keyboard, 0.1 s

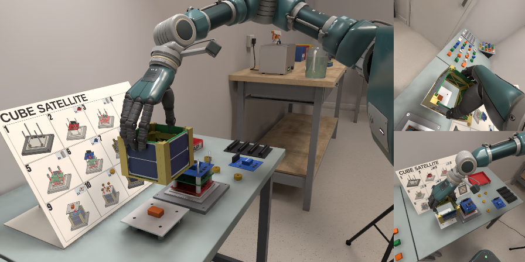R -85 209 608, -1 100 0, -47 0 -88, 96, tips 15 -10 123, 21 101 125, 4 101 125, -12 101 122, -28 95 107. Base. Camera 420, 0 31 95, 100 1 0

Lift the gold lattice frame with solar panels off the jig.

> a11 f2 s20 x15 thumb 0 -1 1
